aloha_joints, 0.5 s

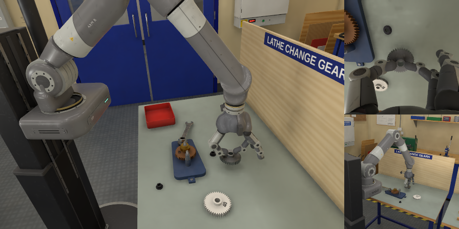R joints -3 45 -3 98 -8 43 -27, 628 10 63, -1 0 -100, 97 24 -1, 18, tips 0 -24 159, 30 96 176, 0 18 161, -30 96 176. Torso joints 860. Base. Camera 544 -642 619, -15 85 -51, 99 12 -9
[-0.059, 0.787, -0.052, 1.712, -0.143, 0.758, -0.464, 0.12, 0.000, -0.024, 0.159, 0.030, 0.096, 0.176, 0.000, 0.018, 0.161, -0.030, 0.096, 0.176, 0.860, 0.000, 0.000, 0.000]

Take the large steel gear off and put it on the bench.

[-0.054, 0.859, -0.044, 1.706, -0.117, 0.666, -0.440, 0.02, 0.000, -0.010, 0.151, 0.030, 0.096, 0.176, 0.000, -0.004, 0.148, -0.030, 0.095, 0.176, 0.860, 0.000, 0.000, 0.000]
